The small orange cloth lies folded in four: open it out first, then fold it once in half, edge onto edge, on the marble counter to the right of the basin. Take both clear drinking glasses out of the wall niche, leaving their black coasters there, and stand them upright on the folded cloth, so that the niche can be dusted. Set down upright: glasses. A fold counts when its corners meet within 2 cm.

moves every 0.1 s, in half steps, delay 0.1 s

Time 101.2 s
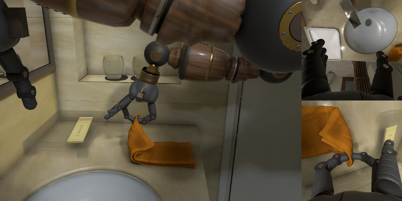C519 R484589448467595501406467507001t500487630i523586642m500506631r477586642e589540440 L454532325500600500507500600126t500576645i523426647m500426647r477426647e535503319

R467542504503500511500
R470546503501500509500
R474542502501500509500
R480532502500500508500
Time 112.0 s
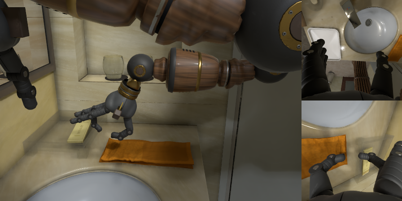C519 R466589430453588502412453492030t500476628i523602630m500523631r477601631e579535426 L454532325500600500507500600126t500576645i523426647m500426647r477426647e535502319

R520500498518448491500
R520504498519446491500
R520502498519446491500
R520502496519446491500
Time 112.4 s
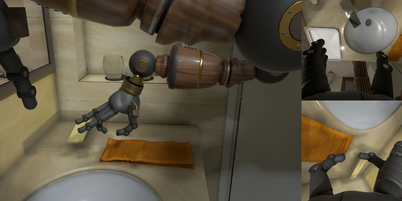C519 R470589429459591497421463451030t500476628i523602630m500523631r477601631e580536427 L454532325500600500507500600126t500576645i523426647m500426647r477426647e535502319

R520502498519446491500
R521504498519446491500
R520502498519446491500
R520502496519446491500
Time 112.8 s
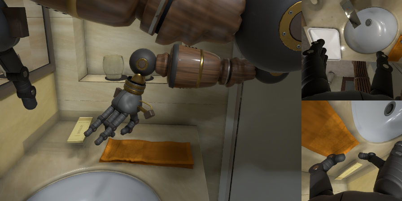C519 R475590429467594496447477418030t500476628i523602630m500523631r477601631e580536428 L454532325500600500507500600126t500576645i523426647m500426647r477426647e535503319

R520502496519448491500
R518504495517452493500
R516506495514460494500
R515514492510474495500
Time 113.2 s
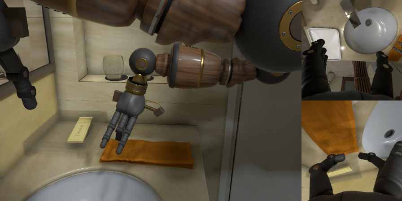C519 R479591428474596497482492402030t500476628i523602630m500523631r477601631e580536426 L454532325500600500507500600126t500576645i523426647m500426647r477426647e535503319

R514522488505486497500
R512526487503494499500
R511524491
R506514494
